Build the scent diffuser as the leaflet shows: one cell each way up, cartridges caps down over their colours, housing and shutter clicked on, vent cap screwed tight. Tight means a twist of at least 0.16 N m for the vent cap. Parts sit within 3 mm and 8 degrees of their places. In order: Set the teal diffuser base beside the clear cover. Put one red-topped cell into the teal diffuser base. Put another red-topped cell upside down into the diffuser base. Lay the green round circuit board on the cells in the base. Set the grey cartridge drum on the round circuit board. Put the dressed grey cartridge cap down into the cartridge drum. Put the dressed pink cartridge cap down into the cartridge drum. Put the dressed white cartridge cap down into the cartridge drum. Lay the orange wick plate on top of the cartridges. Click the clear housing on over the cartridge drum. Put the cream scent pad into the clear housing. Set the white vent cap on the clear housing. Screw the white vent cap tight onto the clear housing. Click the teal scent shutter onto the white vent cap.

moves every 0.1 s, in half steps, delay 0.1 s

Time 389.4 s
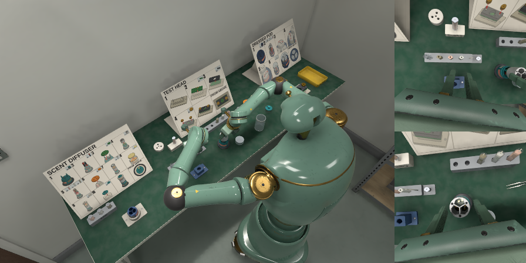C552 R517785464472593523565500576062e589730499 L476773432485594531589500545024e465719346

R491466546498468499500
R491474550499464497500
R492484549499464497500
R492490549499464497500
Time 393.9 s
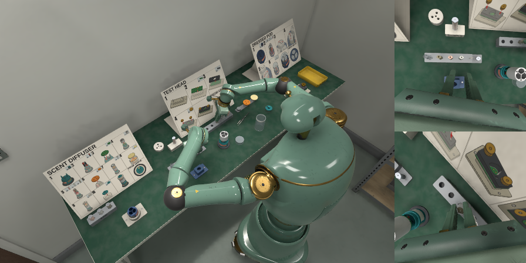C552 R508794499471596495484500599014e597738504 L476773432485594531589500545024e465719346

R501466498
R501466498
R503468495500508500500
R503468490500520500500
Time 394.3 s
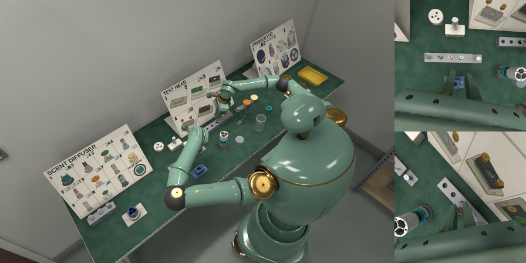C552 R509788498471596496486500599014e597734504 L476773432485594531589500545024e465719346

R506468485500530500500
R509470482500536500500
R507470481500538500500
R508472479500538500500
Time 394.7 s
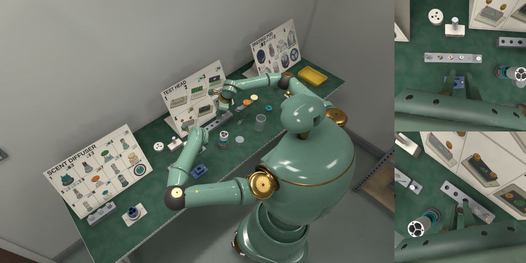C552 R510781495471596503511500599014e598730505 L477773432485594531589500545024e465719346

R509472477500538500500
R508472479501538498500
R508474479501538498500
R510476480500538500500
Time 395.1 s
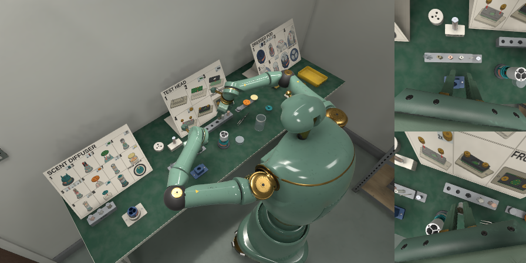C552 R511776491473596512538499593014e597725504 L476773432485594531589500545024e465719346

R511478478498538499500
R511480478498538499500
R509484477500538500500
R508486479500538500500e486492489
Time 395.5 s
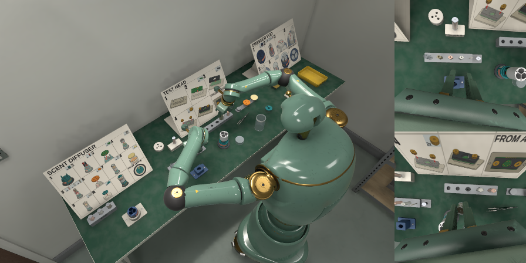C552 R513772486477596518562500578014e595722502 L476773432485594531589500545024e465719346

R510488480500538500500e484492488
R511490478501540498500e480494486
R511492478501540498500e479494485
R509494477500538500500e480494486
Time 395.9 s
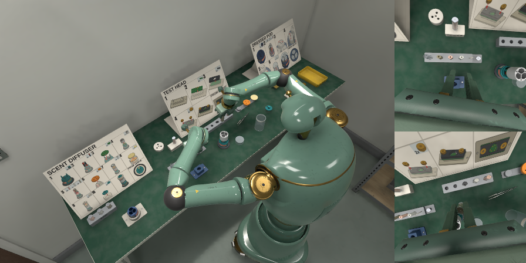C552 R515770482484596524582500557014e591721499 L476773432485594531589500545024e465719346

R511498478500538500500e483490485
R512500477498538499500e483494485
R512498477500538500500
R512500477500538500500
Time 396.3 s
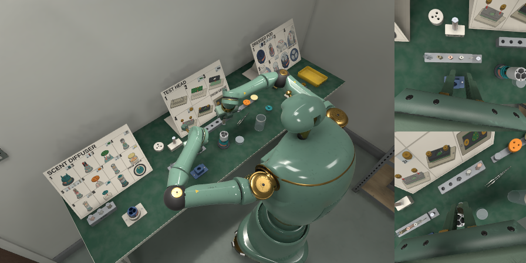C552 R518770477491596528595500532014e587719496 L477773432485594531589500545024e465718346

R511500478501538498500
R511498478499538497500
R512498477498538499500
R512498477500538500500
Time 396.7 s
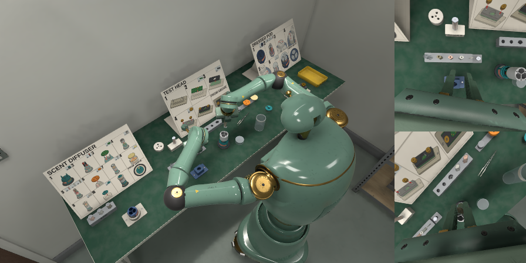C552 R520770473499596529600500504014e584719493 L476773432485594531589500545024e465718346

R512500477500538500500
R510500476500538500500
R510504476500538500500
R511508478500534500500
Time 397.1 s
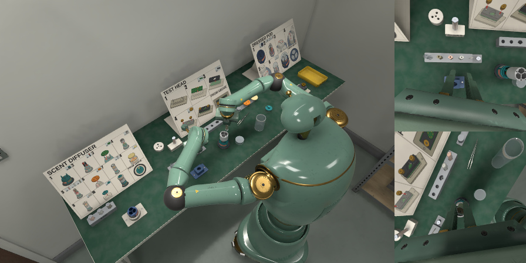C552 R522770468507596529597500476014e580719490 L476773432485594531589500545024e465718346

R508512486498522499500
R504512493498510499500e494496494
R501508498e498492496
Re500498500
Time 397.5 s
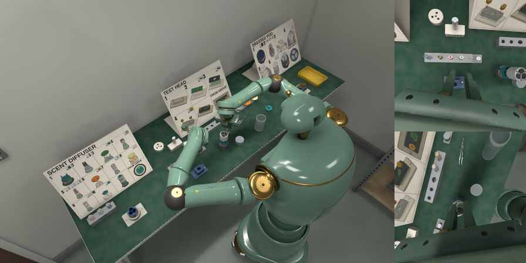C552 R523772466510596527594500465014e579719489 L476773432485594531589500545024e465718346

hold
hold
hold
hold
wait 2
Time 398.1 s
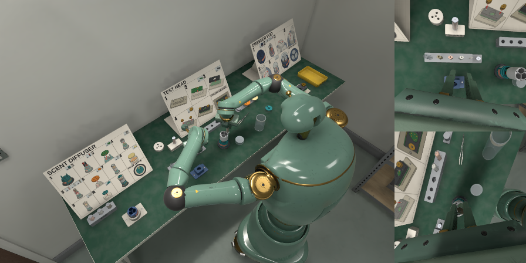C552 R523772466510596527594500466014e579720489 L476773432485594531589500545024e465718346

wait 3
R498500499499500502500
R493502496497500505500
R493506496497502505500
R495508497496502502500
R497510498
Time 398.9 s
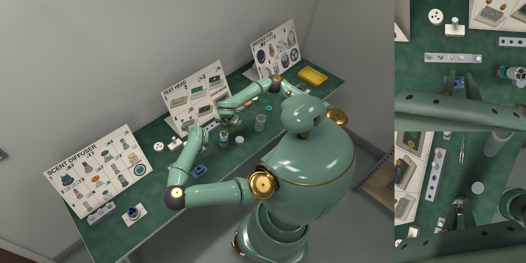C552 R521774465508597525594501465014e579722490 L476773432485594531589500545024e465718346

R499510497499500502500
R501510498
R502510501
R502510501
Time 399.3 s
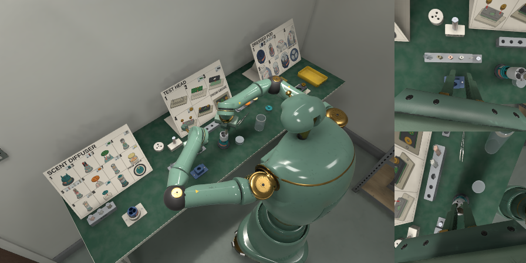C552 R521776465507597524594502465014e579723490 L476773432485594531589500545024e465718346

R501510498
R501510498
R501510498
R502510501
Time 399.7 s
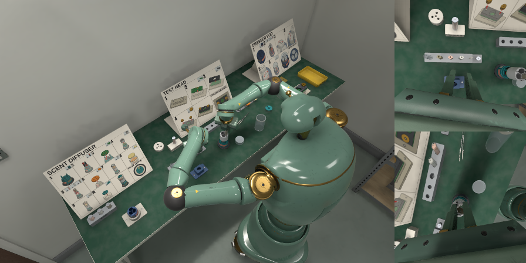C552 R521778465507597524594502465014e579725490 L476773432485594531589500545024e465718346

R502510501
R500510500
R501510498
R501512498
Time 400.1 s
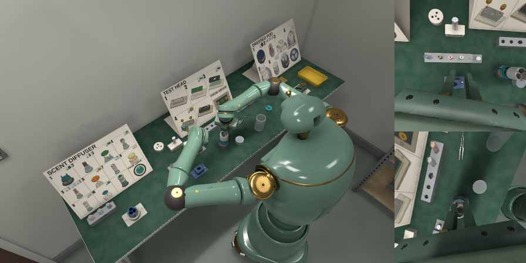C552 R521781465507597524594502465014e579726490 L476773432485594531589500545024e465718346

R503510499
R502510501
R500508500
R501506498
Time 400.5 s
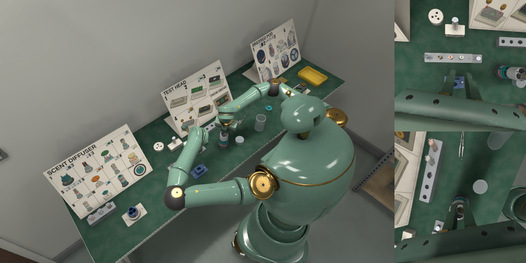C552 R521783465507597524594502465014e579728490 L476773432485594531589500545024e465718346

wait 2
R502500501
hold
R500500500500500500510
R501500498500500500508
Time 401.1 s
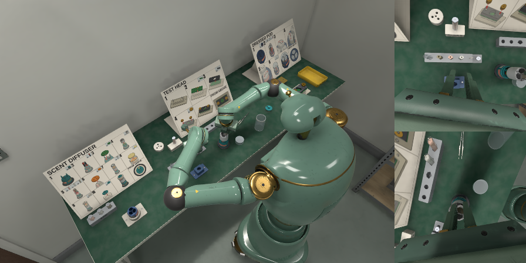C552 R521783465507597524594502465014e579728490 L476773432485594531589500545024e465718346

hold
hold
R502498501
hold
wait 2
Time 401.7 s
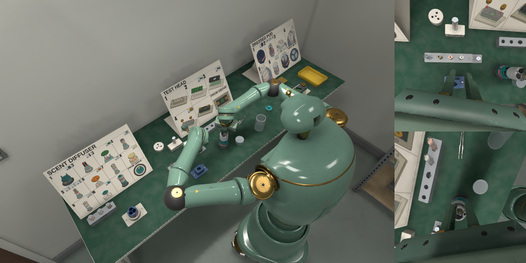C552 R521783465507597524594502465022e579728491 L476773432485594531589500545024e465718346

R501478498
R502462504
R506466534
R511482567501500498500
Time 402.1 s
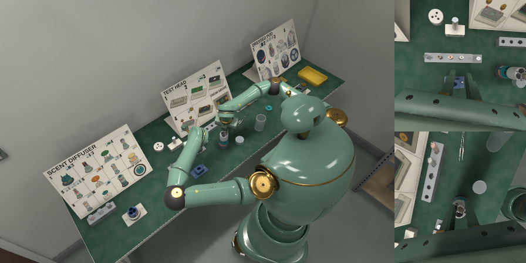C552 R521778468507597524594502465022e581725492 L476773432485594531589500545024e465718346

R514494594504502498500
R516500607504502498500
R516510610
R516520607501502498500
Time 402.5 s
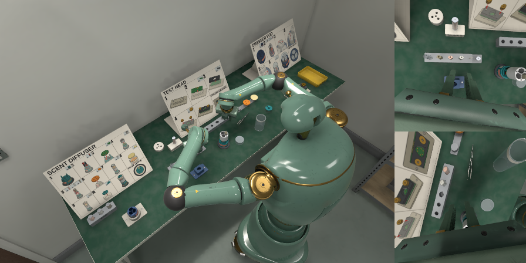C552 R524778489509596526593501464022e589723498 L476773432485594531589500545024e465718346

R517534601504502498500
R515542593
R511542572503502499500
R508536549
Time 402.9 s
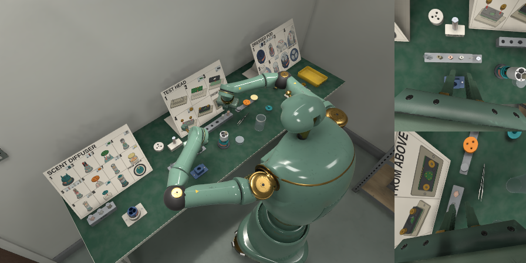C552 R527786509511596527593500463022e594728502 L476773432485594531589500545024e465718346

R505528526
R503518511
R501508503
hold
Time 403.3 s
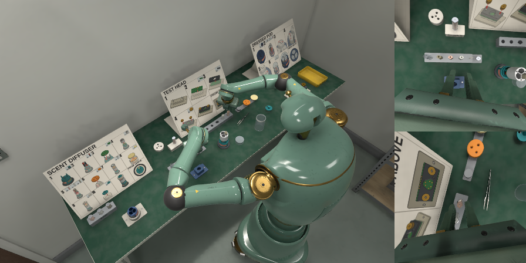C552 R528791513511596527593500463022e594731503 L476773432485594531589500545024e465718346

R501500498
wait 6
R499498497
hold
hold
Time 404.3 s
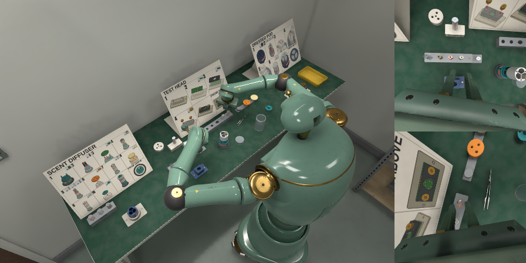C552 R528791512511596527593500463022e594731503 L476773432485594531589500545024e465718346

hold
R500508507501496498506
R501518514501494498500
R502524513
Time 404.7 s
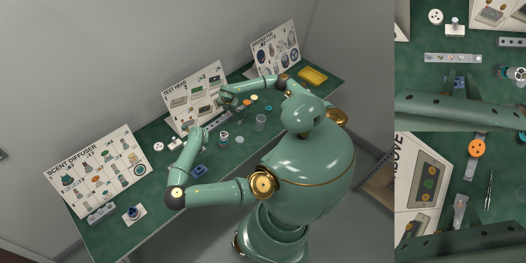C552 R528792514511595528593500464028e594732502 L476773432485594531589500545024e465718346

R501522505500498500500
R501518503
R502512501
R502508501
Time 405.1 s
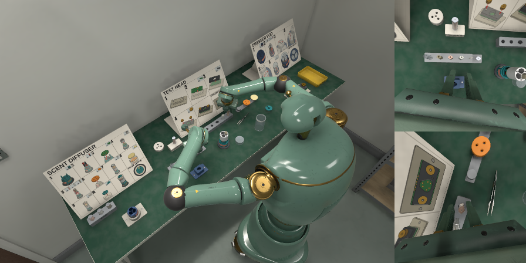C552 R528797515511595528594499465028e594734502 L476773432485594531589500545024e465718346

hold
hold
hold
R501498498500500500479
hold
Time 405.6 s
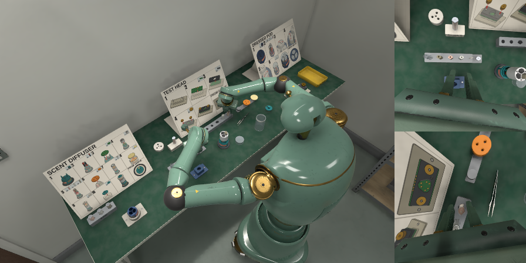C552 R528797515511595528594499465014e594735502 L476773432485594531589500545024e465718346

hold
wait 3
R500492500
R500484500
R501476498
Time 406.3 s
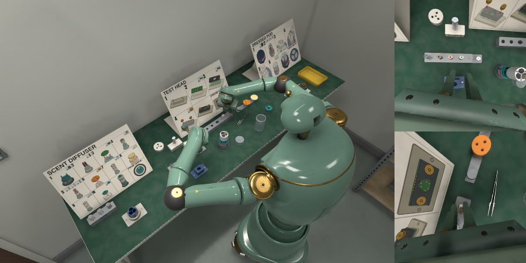C552 R528796515511595528594499465014e594734502 L476773432485594531589500545024e465718346

R501470498
R500466500
R501464498500498500500
R499462495500494500500
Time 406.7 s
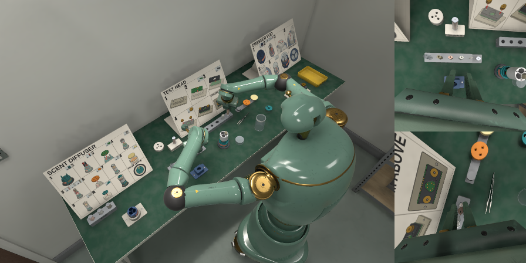C552 R528790515511595528594500465014e595729503 L476773432485594531589500545024e465718346

R497456489500488500500
R494444478500478500500e506472501
R492436470500468500500
R490446466500462500500
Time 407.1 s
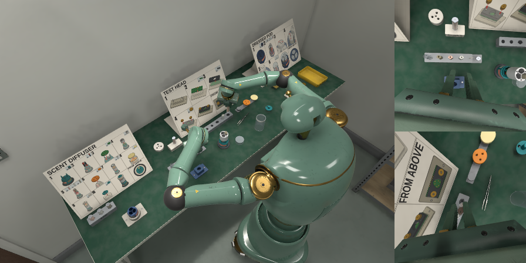C552 R527780512507595529597500477014e596723503 L476773432485594531589500545024e465719346

R490464466500462500500
R490480466500462500500
R490486466500462500500
R491492464500462500500
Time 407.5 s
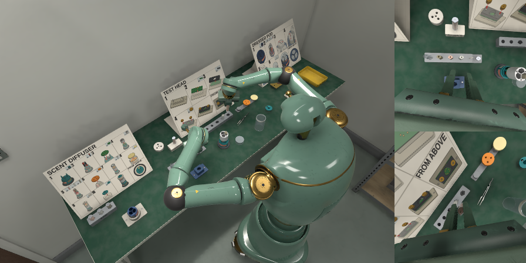C552 R524773504499595530600499506014e597719503 L476773432485594531589500545024e465719346

R491494464499462502500
R491494464499462502500
R491496464498462499500
R491496464500462500500
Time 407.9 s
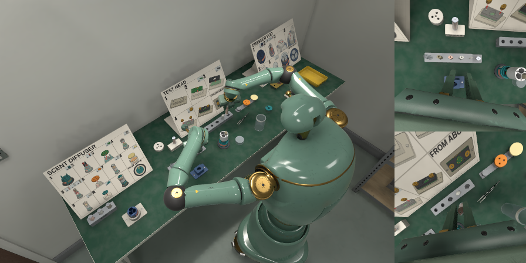C552 R522772497491595528594499533014e597719503 L476773432485594531589500545024e465719346

R491494464500462500500
R491494464500462500500
R491494464500462500500
R492494463499462502500
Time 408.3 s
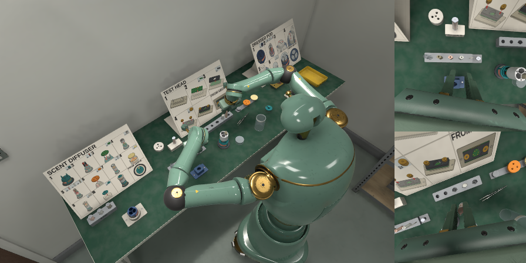C552 R520771490484596525581499558014e597718503 L476773432485594531589500545024e465719346

R492494463499462502500
R492496463500462500500
R491496464500462500500
R492496463498462499500
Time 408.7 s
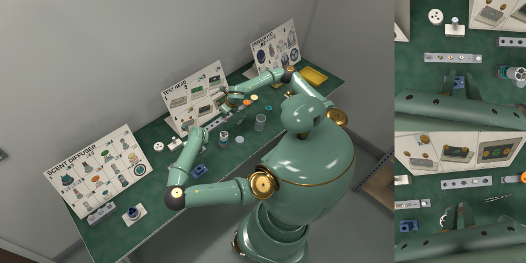C552 R518770482477596519562499579014e597718503 L476773432485594531589500545024e465719346

R492494463498462499500
R492494463500462500500
R491494464499462502500
R492496463499462502500
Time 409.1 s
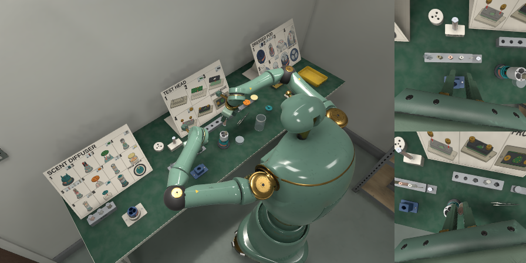C552 R516769474474596512538499593014e595718502 L476773432485594531589500545024e465719346

R492496463500462500500
R495494462500462500500
R494492464500462500500
R495492462499462502500
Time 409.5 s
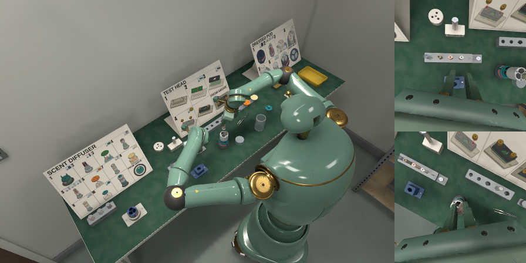C552 R515768466471596504510499599014e593718501 L476773432485594531589500545024e465719346

R494492464499464502500
R496508472500470500500
R497522482500480500500
R499526490500490500500
